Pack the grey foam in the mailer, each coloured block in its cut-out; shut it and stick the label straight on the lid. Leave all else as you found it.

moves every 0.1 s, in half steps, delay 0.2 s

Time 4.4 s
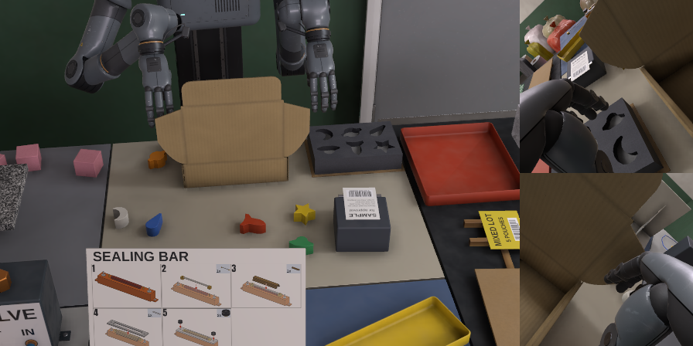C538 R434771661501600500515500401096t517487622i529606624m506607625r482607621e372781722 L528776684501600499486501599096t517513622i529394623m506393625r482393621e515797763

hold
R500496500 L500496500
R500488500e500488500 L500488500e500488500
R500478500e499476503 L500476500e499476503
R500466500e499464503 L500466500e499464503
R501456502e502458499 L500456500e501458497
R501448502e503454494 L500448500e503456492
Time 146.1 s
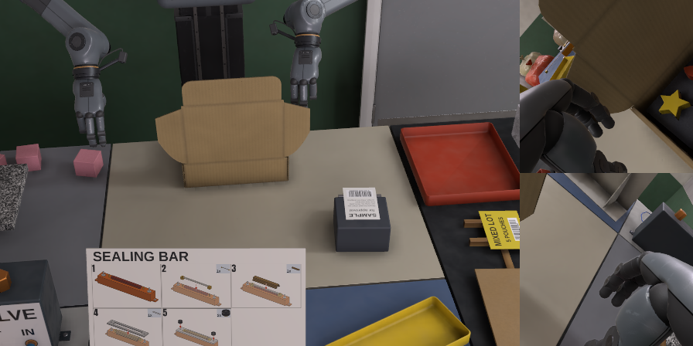C538 R394779647500600500509500400052t517512623i527581624m506581624r487540567e333704737 L521769666506600497510503599041t516482624i526424625m506424625r487460566e581718759

L583488470503480505500
L559496475
L538498482500496500500
L516500492
L504500498
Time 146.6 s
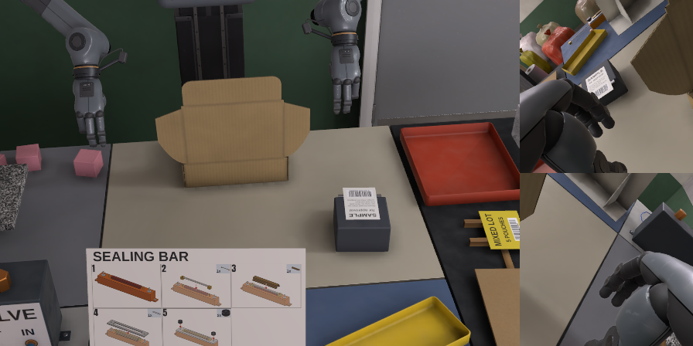C538 R394780647500600500509500400052t517512623i527581624m506581624r487540567e333704737 L542766659500600500493500600041t516482624i526424625m506424625r487460566e582709764

hold
hold
R500504500 L500506500
R500518500e502514499 L500518500e500514500
R500536500e502534499 L500536500e500532500
R500546500e500546500 L500546500e500544500
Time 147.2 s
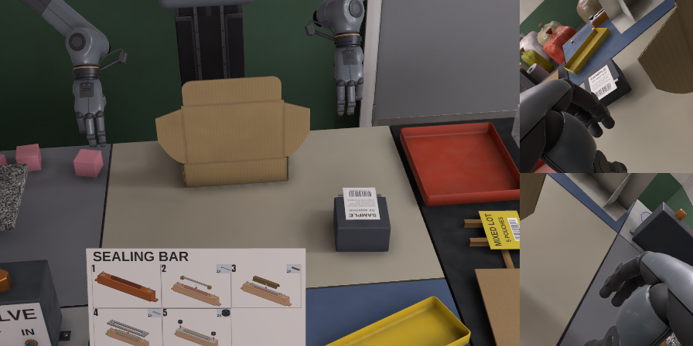C538 R394780647500600500509500400052t517512623i527581624m506581624r487540567e333704737 L543767658501600500492500600041t516482624i526424625m506424625r487460566e582709764

R500542500e500542500 L500542500e500542500
R500536500e500536500 L500534500e500536500
R500520500e500522500 L500520500e500522500
hold
hold
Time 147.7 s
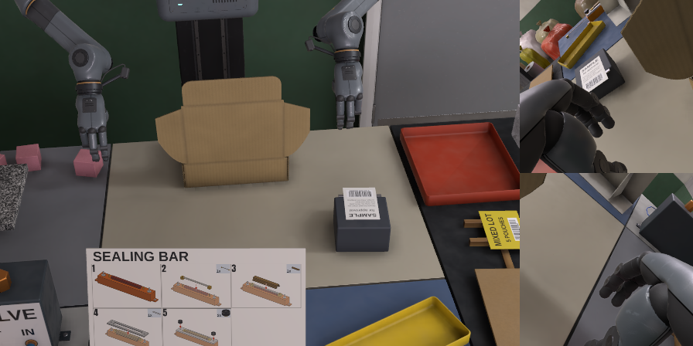C538 R394791647500600500509500400052t517512623i527581624m506581624r487540567e334714736 L543777658501600500492500600041t516482624i526424625m506424625r487460566e582719764

hold
hold
R504494498500500496500t500501500i500499500m500499500 L499496498500500504500t500499500i500501500m500501500
R507486496502500490500t500507500i499493500m500494500 L498490496498500510500t500495500i500505500m500505500
R512474493502500483500t500512500i499488500m500488500 L498482492499500519500
R517464489503500476500t500512500i499488500m500489500 L498476488498498526500t500495500i499505500m500505500
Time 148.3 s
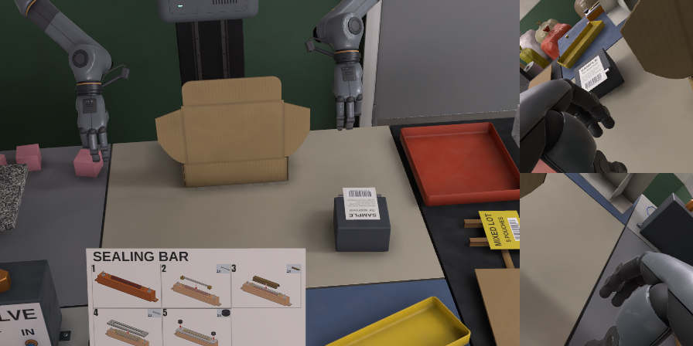C538 R394791647501600500509500400052t517512623i527581624m506581624r487540567e333715737 L543777658499600500492500600041t516482624i526425625m506425625r487460566e582720764

R524454485502500470500t500501500i500500501m500500501 L498470483498498530500t500495500i500505500m500505500
R526450484502500465500t500506499i500498500m500498499r500500498 L497468481498500535500t501497499i500502499m500502499
R526450484504502464500t500501500i500497500m500496500r500499500 L495468482496500536500t501492498i500504499m500504499r500500498
R527450483504500464500t500503500m500495500r500500501 L495466482496500536500t500498500i500501500m500501500r500499500
R527450483504500464500t500500501i500499500m500500501r500500501 L497466481496500536500t500494499i500503500m500503500r500500499
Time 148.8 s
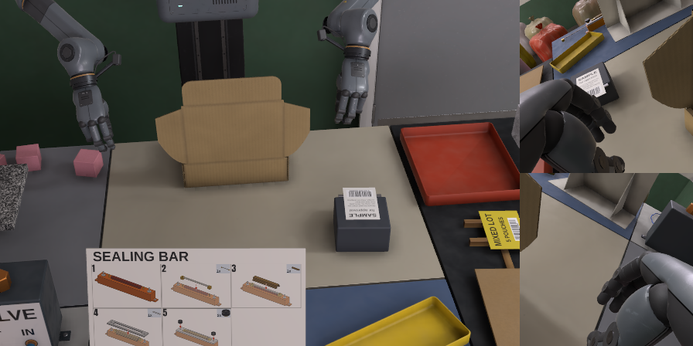C538 R400780644525597502509500400033t517523623i526571625m506572625r487540566e333711738 L541771655475597499492499600026t517475624i525432625m506432624r487460566e582717765

R526450484504500464500t500507499i500496499m500498499r500501498 L496468480496500536500t501491498i500505499m500505499r500500497
R528450485504500464500t500499500i500499500m500499500r500500499 L496470480497498538500t500503500i500499500m500499500r500500501
R527450483504500464500t500505499i500497500m500496499r500500499 L495468482497498538500r500500502
R528452485504500464500t500498501i500502501m500500501r500500501 L495468482496500536500t499507502
R528452485504500464500i500502500r500500501 L494468480496500536500
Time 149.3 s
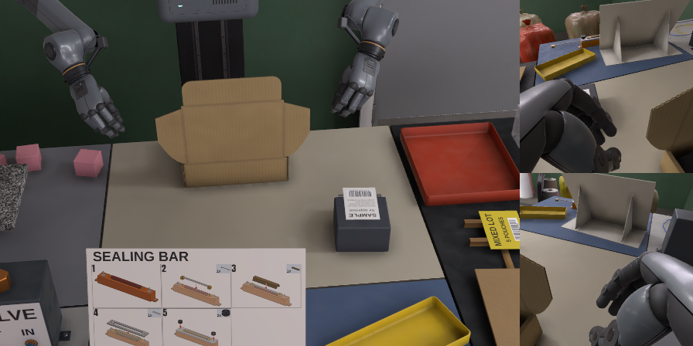C538 R408766639555583504509500400021t517528623i525565624m506567624r487541566e334709738 L539761649445583496492500600014t518466622i525436624m506436624r487460564e582719765

R527456486505500466500 L495472482497500533500
R523462488505500470500 L494476485497500529500
R516472492502500478500 L496482488498500522500
R509482495500500487500 L497490495500500513500
R504492498 L499494498
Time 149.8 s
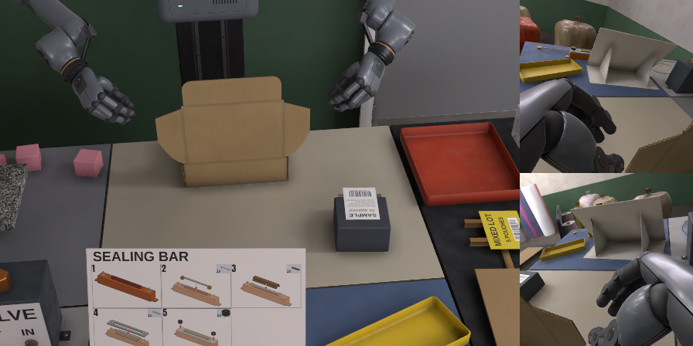C538 R416753635578562507508500400024t517526624i525567624m506567625r487540567e334711735 L537753645422562494492500600024t517474624i525433624m506433624r487460567e582726762

hold
hold
hold
hold
L498500501e496532502
Le491560500
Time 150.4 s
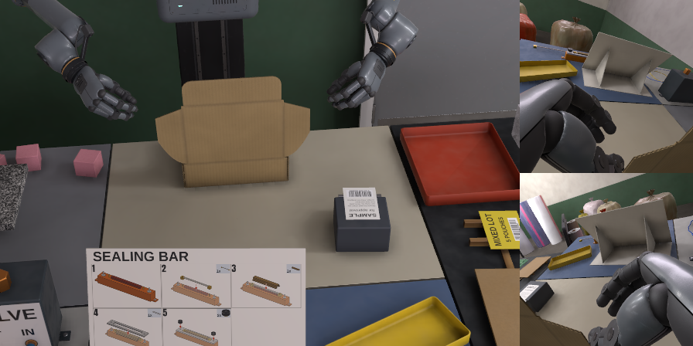C538 R417751634582558507508500400024t517526624i525567624m506567625r487540567e335712735 L536751644418557494492499600024t517474624i525433624m506433624r487460567e582728761

Le486570494
Le481570494
L499500498e477570490
Le469572485
Le470560486
